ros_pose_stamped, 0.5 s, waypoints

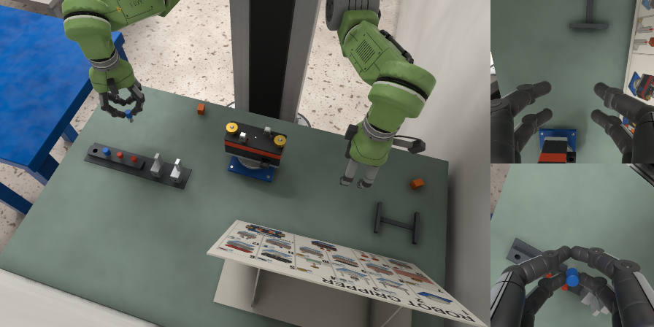R 412 -244 921, 1 -1 -100, -56 83 -1, 0, tips 19 -8 145, 18 6 143, -18 14 146, -18 -14 146. L 433 325 950, 0 0 -100, 100 0 0, 48, tips 18 32 147, 18 -32 147, -18 -32 147, -18 32 147. Base. Camera 834 206 1603, -46 -15 -88, -30 95 -1
right_pose: {position: {x: 0.4124, y: -0.2442, z: 0.9211}, orientation: {x: -0.291, y: 0.957, z: -0.006, w: 0.005}}
right_gripper: {position: 0.0000}
right_thumb: {thumb_x: 0.0185, thumb_y: -0.0077, thumb_z: 0.1445}
right_index: {index_x: 0.0184, index_y: 0.0056, index_z: 0.1434}
right_middle: {middle_x: -0.0184, middle_y: 0.0135, middle_z: 0.1462}
right_ring: {ring_x: -0.0184, ring_y: -0.0137, ring_z: 0.1464}
left_pose: {position: {x: 0.4329, y: 0.3246, z: 0.9504}, orientation: {x: -0.706, y: -0.709, z: -0.002, w: 0.000}}
left_gripper: {position: 0.0479}
left_thumb: {thumb_x: 0.0182, thumb_y: 0.0320, thumb_z: 0.1469}
left_index: {index_x: 0.0184, index_y: -0.0319, index_z: 0.1467}
left_middle: {middle_x: -0.0184, middle_y: -0.0318, middle_z: 0.1467}
left_ring: {ring_x: -0.0184, ring_y: 0.0316, ring_z: 0.1465}
base: {forward: 0.0000, left: 0.0000, turn_left: 0.000}

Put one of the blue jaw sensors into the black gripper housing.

right_pose: {position: {x: 0.3712, y: -0.1050, z: 0.9299}, orientation: {x: -0.120, y: 0.993, z: 0.000, w: 0.001}}
right_thumb: {thumb_x: 0.0185, thumb_y: -0.0089, thumb_z: 0.1452}
right_index: {index_x: 0.0184, index_y: 0.0081, index_z: 0.1446}
right_middle: {middle_x: -0.0184, middle_y: 0.0076, middle_z: 0.1448}
right_ring: {ring_x: -0.0184, ring_y: -0.0076, ring_z: 0.1444}
left_pose: {position: {x: 0.4339, y: 0.3242, z: 0.9503}, orientation: {x: -0.704, y: -0.710, z: 0.002, w: 0.000}}
left_gripper: {position: 0.0481}
left_thumb: {thumb_x: 0.0182, thumb_y: 0.0321, thumb_z: 0.1469}
left_index: {index_x: 0.0184, index_y: -0.0320, index_z: 0.1467}
left_ring: {ring_x: -0.0184, ring_y: 0.0318, ring_z: 0.1465}
base: {forward: 0.0003, left: 0.0001, turn_left: 0.000}
